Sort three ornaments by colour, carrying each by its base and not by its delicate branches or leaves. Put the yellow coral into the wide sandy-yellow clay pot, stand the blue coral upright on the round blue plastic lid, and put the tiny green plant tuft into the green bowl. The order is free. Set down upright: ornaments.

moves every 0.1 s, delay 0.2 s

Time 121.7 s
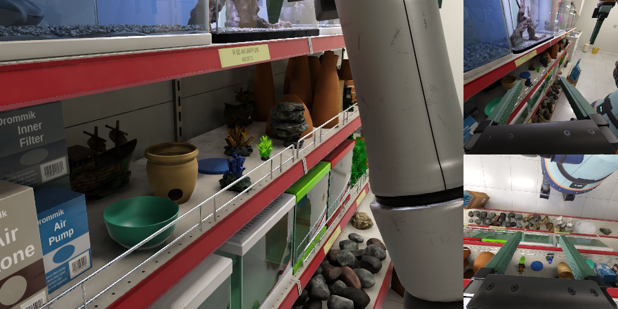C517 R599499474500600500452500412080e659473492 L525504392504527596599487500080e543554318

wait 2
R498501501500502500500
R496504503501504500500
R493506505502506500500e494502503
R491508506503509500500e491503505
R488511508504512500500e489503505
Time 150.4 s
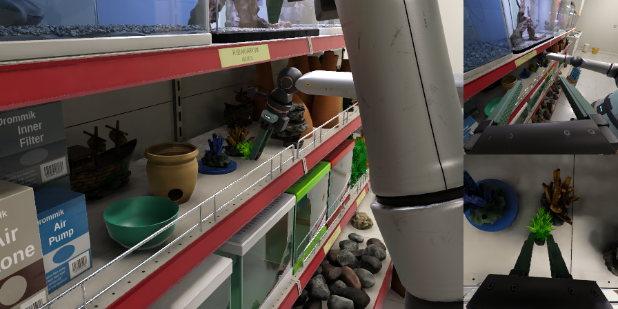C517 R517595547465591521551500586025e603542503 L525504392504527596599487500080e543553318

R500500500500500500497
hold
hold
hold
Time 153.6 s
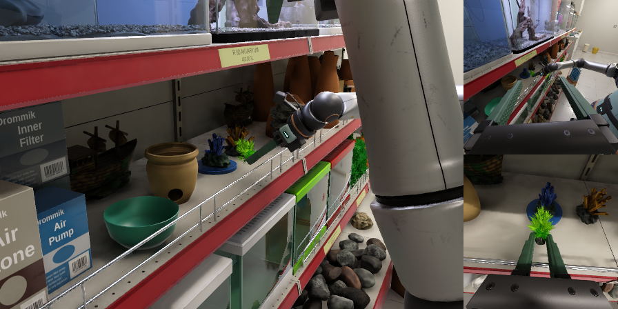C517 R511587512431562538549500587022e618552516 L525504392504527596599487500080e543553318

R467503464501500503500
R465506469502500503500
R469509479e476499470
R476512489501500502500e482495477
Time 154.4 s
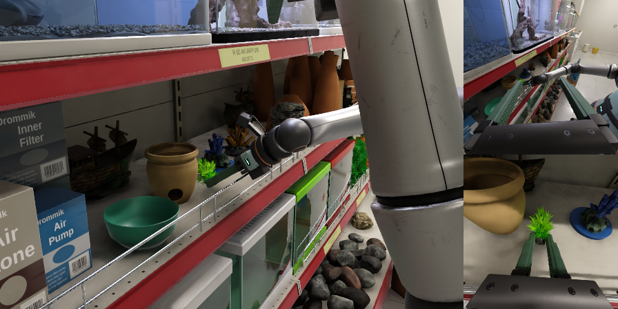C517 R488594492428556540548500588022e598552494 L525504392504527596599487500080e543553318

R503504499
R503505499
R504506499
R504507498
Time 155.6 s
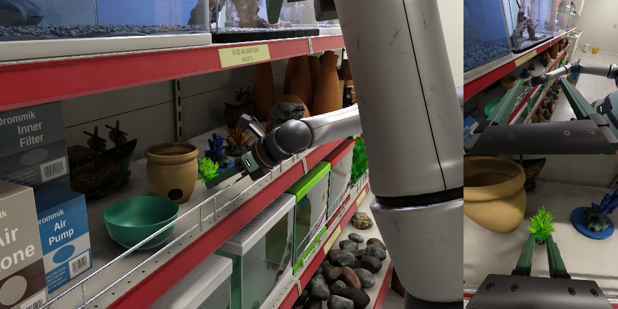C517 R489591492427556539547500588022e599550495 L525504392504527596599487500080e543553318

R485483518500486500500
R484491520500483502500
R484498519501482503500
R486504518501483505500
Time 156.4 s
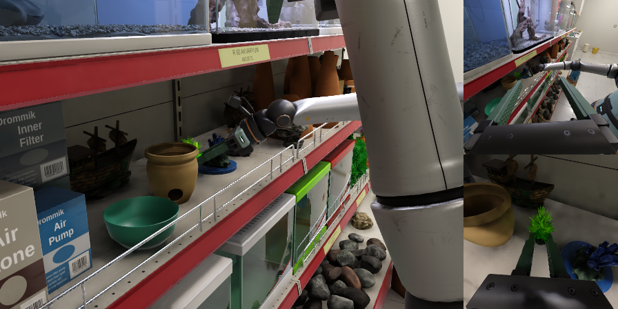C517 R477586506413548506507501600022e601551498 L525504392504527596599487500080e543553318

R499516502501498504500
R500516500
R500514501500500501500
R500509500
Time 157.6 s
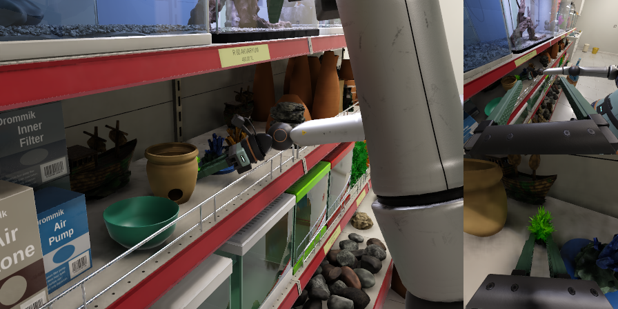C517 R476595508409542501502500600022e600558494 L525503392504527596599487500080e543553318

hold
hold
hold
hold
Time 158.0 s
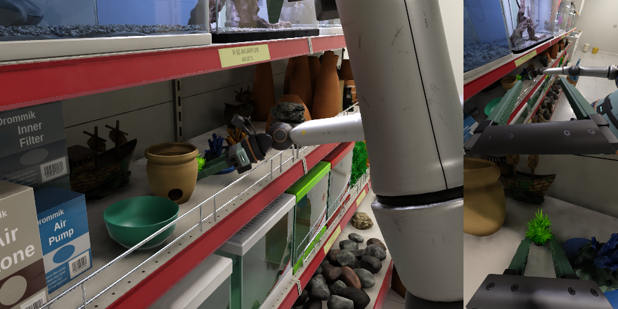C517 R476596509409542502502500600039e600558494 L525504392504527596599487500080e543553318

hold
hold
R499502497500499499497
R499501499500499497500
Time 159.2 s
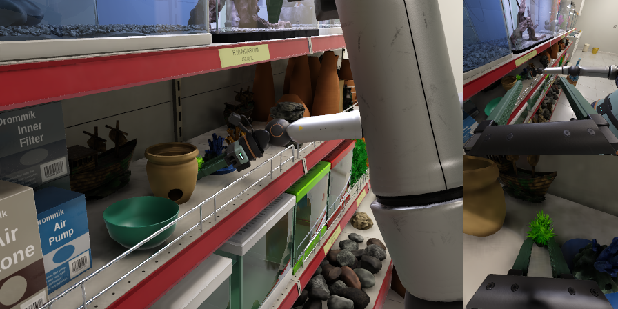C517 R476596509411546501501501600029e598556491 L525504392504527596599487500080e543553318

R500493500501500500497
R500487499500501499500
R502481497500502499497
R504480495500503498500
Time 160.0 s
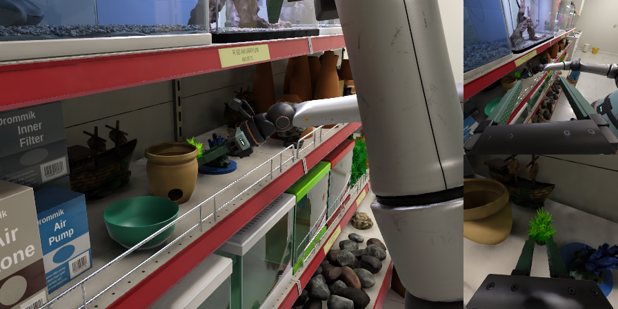C517 R479586505414551509510500599022e602549500 L525504392504527596599487500080e543553318

R514495482498516496500e497487499
R514499481499517497500e495493494
R514503482499517498500
R512511483499515498500
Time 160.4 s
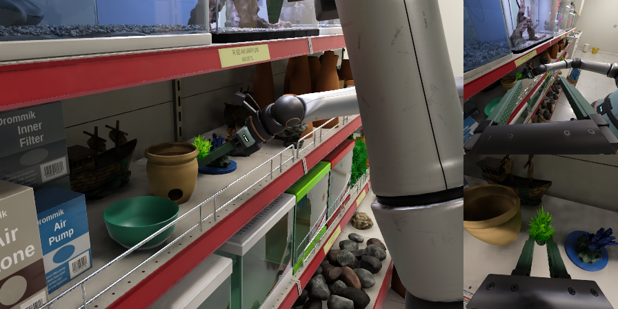C517 R484583499420555524529500596022e602545501 L525504392504527596599487500080e543553318

R510518485499512499500
R506521491499507500500
R502520497
R500517500
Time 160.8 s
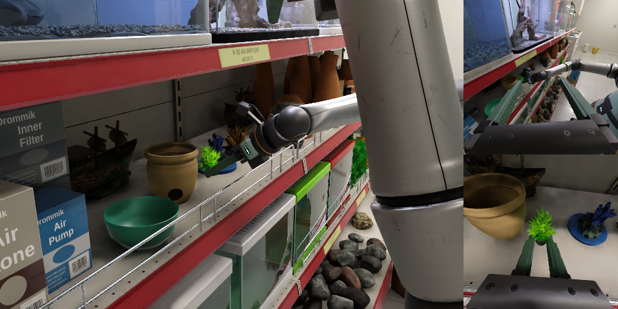C517 R489590492428557539548500588022e598547495 L525504392504527596599487500080e543553318

R500513500
R500507500
R500503500
hold
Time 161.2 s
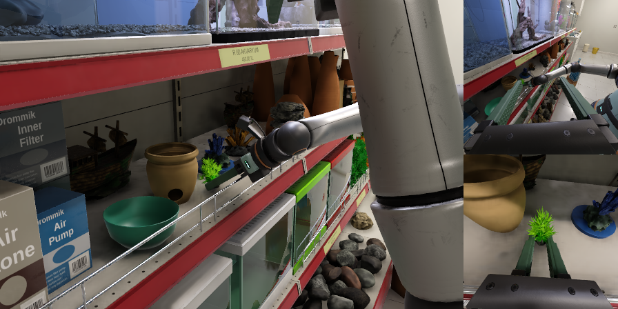C517 R489596492428557539548500588022e598550494 L525504392504527596599487500080e543553318

hold
R500500500500500500528
hold
hold
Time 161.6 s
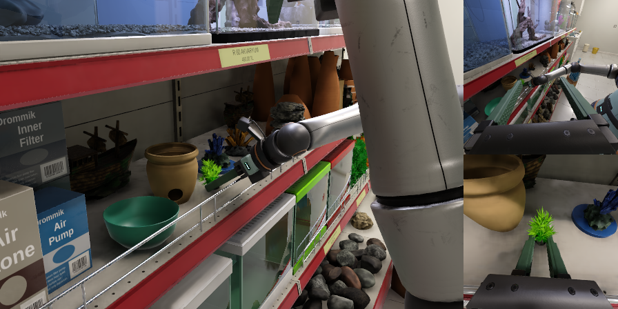C517 R489596492428557539548500588022e598550494 L525504392504527596599487500080e543553318

hold
hold
hold
hold
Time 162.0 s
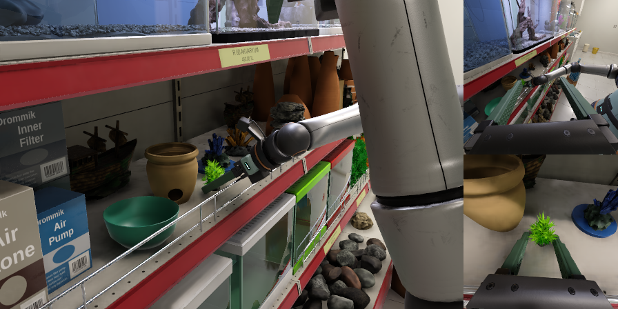C517 R489596492428557539548500588050e598550494 L525504392504527596599487500080e543553318

hold
R509491497500500500530
R518483494
R526478500499499498500
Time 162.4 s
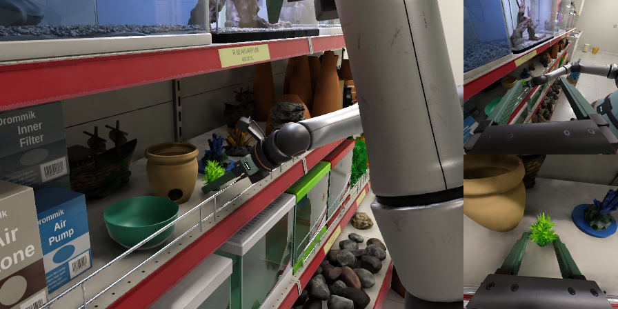C517 R491594491428557539548500588056e599550496 L525504392504527596599487500080e543553318

R530477510498497497500
R529482524497496496500
R526489536496496495500
R522494543497496495500e531488528
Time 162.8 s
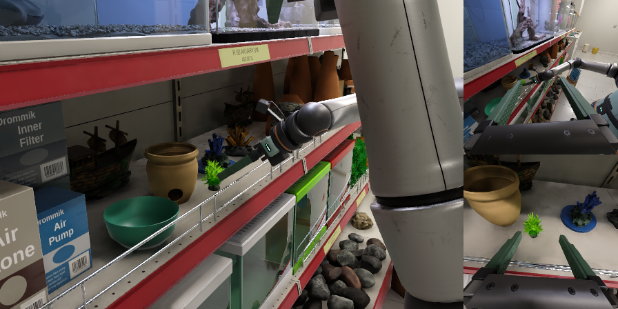C517 R503585495429561535545501589080e608544508 L525504392504527596599487500080e543553318

R519496544498496497500
R517499545499497498500
R516500547500498499500
R514500547500498499500
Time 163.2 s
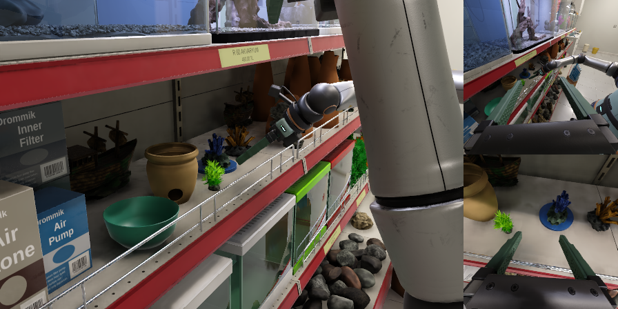C517 R511583514430565529540502592080e621541519 L525504392504527596599487500080e543554318

R514500547501498499500
R512500543501498499500
R510501539500498500500
R507500530500498500500
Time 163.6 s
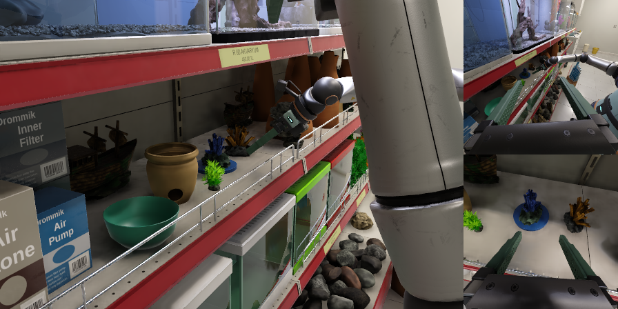C517 R517583535430566527537501593080e630541524 L525504392504527596599487500080e543554318

R505500520
R502500510
hold
hold
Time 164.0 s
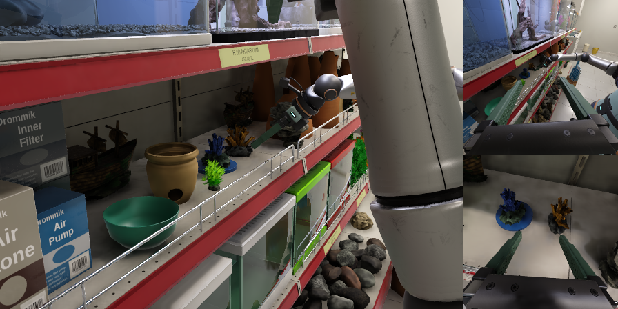C517 R519584544429566526535501594080e633542525 L525504392504527596599487500080e543554318

hold
R500500500
R501502507501500501500e501497501
R502505519502499503500
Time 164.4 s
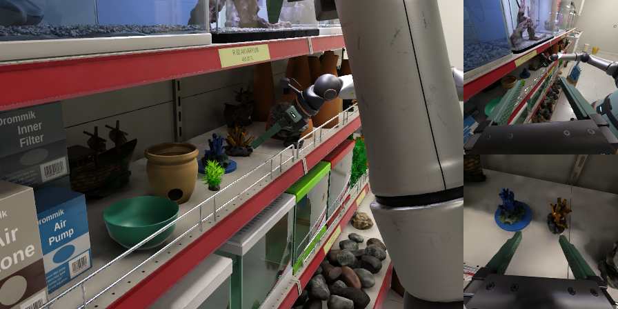C517 R519584544429566526535501594080e633542525 L525504392504527596599487500080e543554318

R497508530502498506500
R485513534503497509500
R476514528504497511500
R472513518505498511500
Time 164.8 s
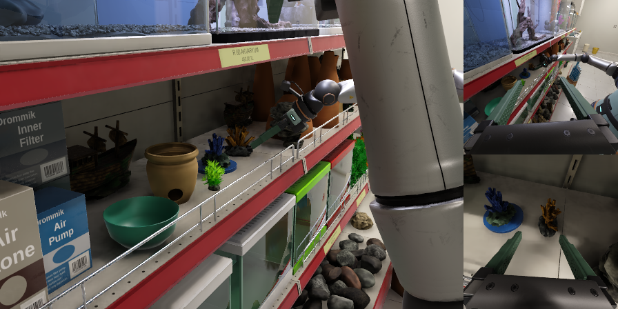C517 R517587555423559526532501595080e632545525 L525503392504527596599487500080e542554318

R475511512504499509500
R480510507502500506500
R485508506501500503500
R488507505501500501500
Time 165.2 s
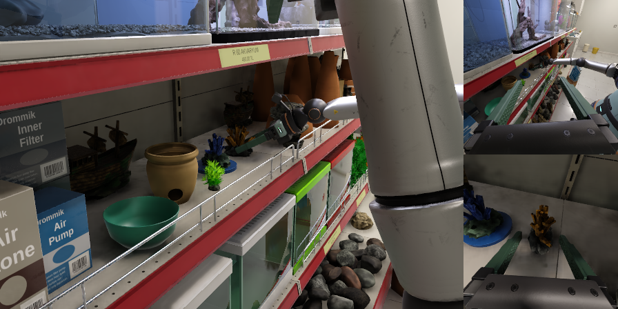C517 R506592561416547527531500595080e622553518 L525504392504527596599487500080e542554318

R491506503
R496504500
hold
hold
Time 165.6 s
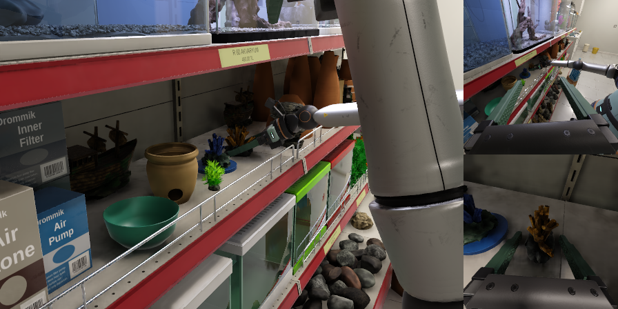C517 R502595562415546527530500595080e615556513 L525504392504527596599487500080e542554318

R500500500500500500496
hold
R500500500500500501496
hold
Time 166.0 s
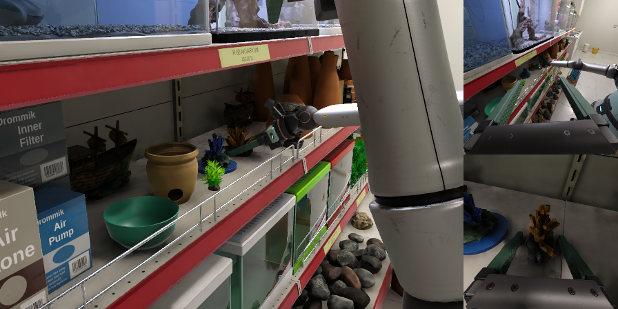C517 R503595562415546527530500595076e616556513 L525504392504527596599487500080e542554318

R500500500500500500496
hold
R500499500500500500496
hold
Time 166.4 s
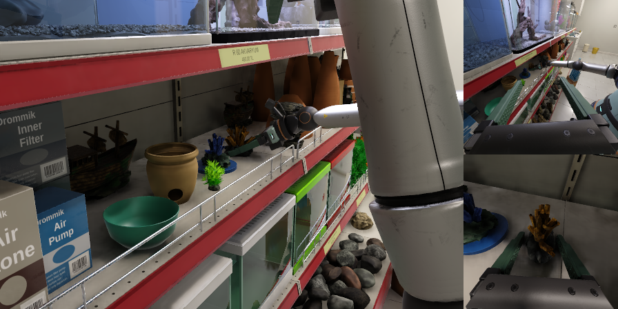C517 R503595562415546527530500595068e616556513 L525504392504527596599487500080e542554318

R500500501500500500496
hold
R500501500500500500496
hold
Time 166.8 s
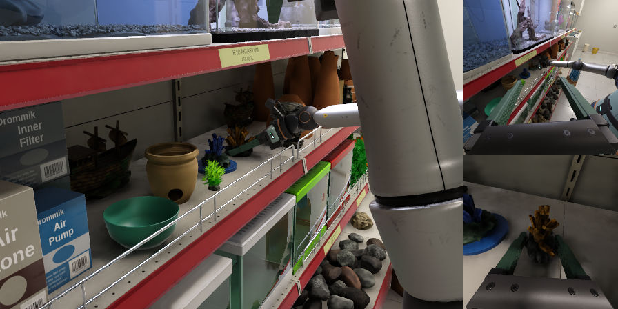C517 R502595563415545527530500595060e616556513 L525504392504527596599487500080e542554318

R500501500500500500496
hold
R500501500500500500496
hold
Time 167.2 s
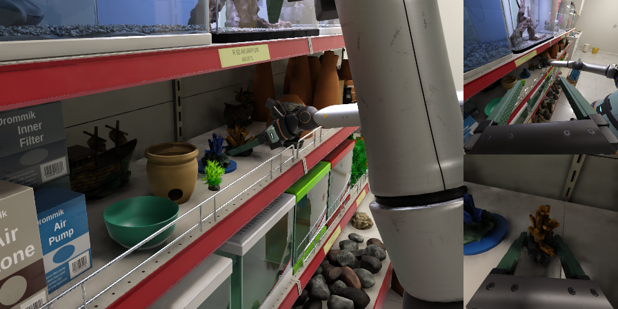C517 R502595563415545527530500595058e616556513 L525504392504527596599487500080e542554318

hold
R502487497
R504473494500499500500
R502461488501497501505
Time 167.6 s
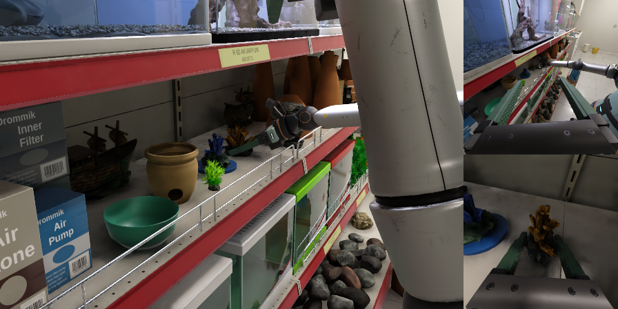C517 R503593562415546527530500595058e617555515 L525504392504527596599487500080e542554318

R498458479502495501500
R493459472502495504500
R489461466501496507500
R483470460500496508500
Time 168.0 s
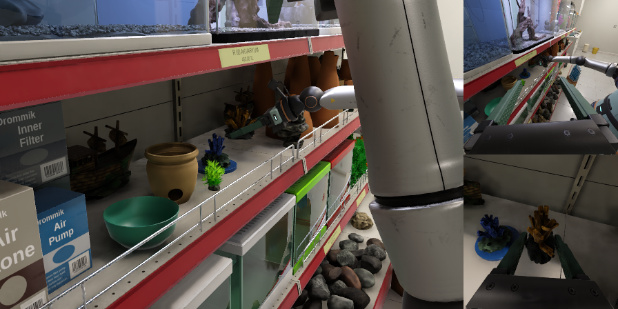C517 R502576554412542524525498597058e623545520 L525504392504527596599487500080e542554318

R479479457500495508500
R475485455500495507500
R474489456500496506500
R473492456500496505500
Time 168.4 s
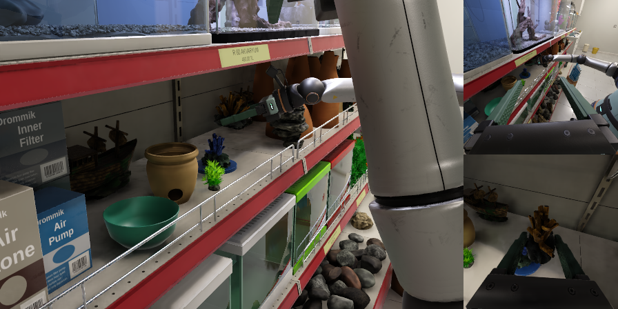C517 R494565536407532518519500598058e621545519 L525504392504527596599487500080e542554318

R472494456500496504500e477507481
R473495457500497504500e477503480
R474495457500496504500e476504478
R474495455500496503500e476505475
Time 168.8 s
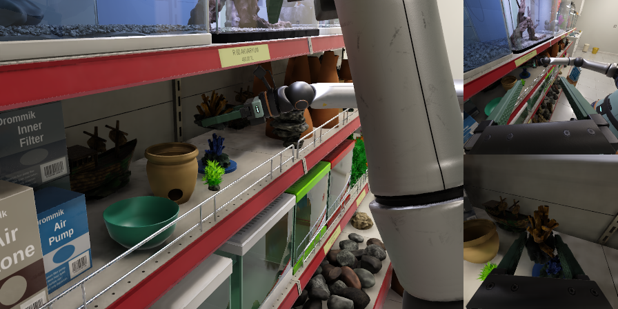C517 R483563519405527513514501599058e613547513 L525504392504527596599487500080e543554318

R475496455500496502500e477501473
R477498454500497500500
R480499455501497499500
R485500457501497497500
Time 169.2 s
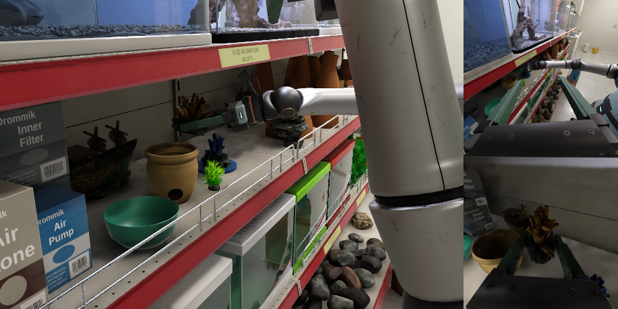C517 R471561497403524507508502600058e601548499 L525504392504527596599487500080e542554318

R490501462500498495500
R495503469500498494500
R498504478501499494500
R500502489
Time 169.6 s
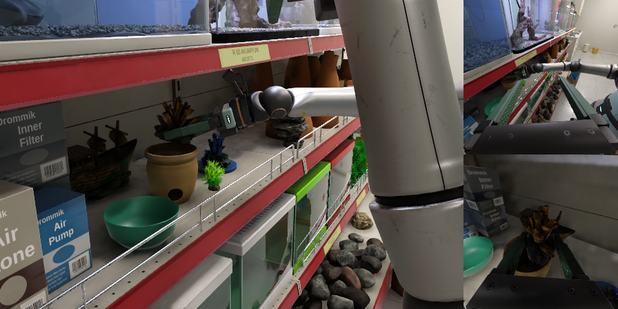C517 R466562480405530504504501600058e594546489 L525504392504527596599487500080e542554318

hold
hold
hold
R499505499499500498500
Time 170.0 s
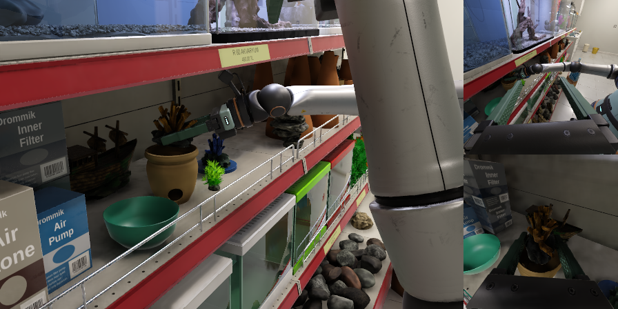C517 R466562477406533504504500600058e593545487 L525504392504527596599487500080e542554318

R498511499499500496500
R498514499500500494500
R499515500500500493500
R500513501500500493500
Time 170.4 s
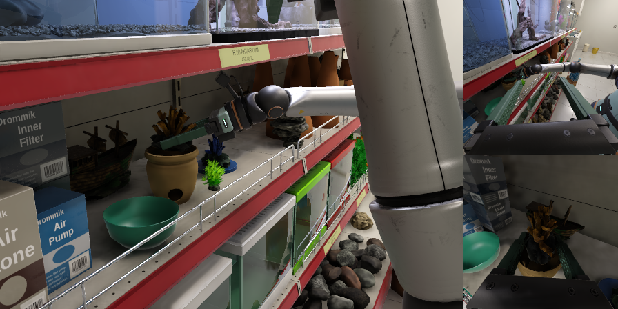C517 R466566477407536503504500600058e593545486 L525504392504527596599487500080e543554318

R500510500500500494500
R500505500500500496500
hold
hold
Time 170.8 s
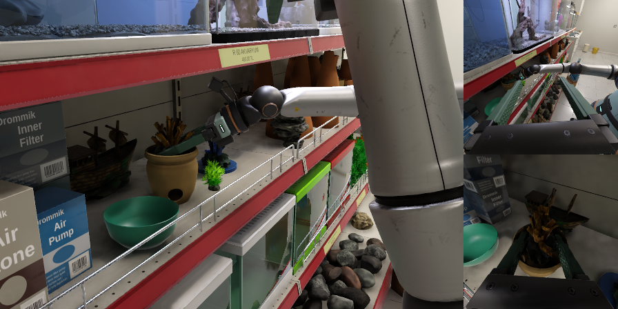C517 R466571477411545503503500600058e591544480 L525504392504527596599487500080e542554318

hold
R500500499500500500510
R500500500500500500507
R500500500
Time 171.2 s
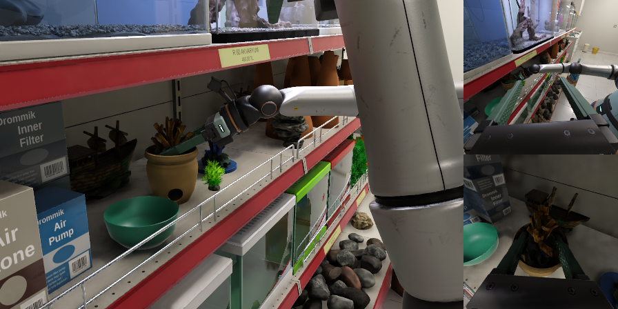C517 R466571477411546503503500600059e590544479 L525504392504527596599487500080e543554318

hold
hold
hold
hold
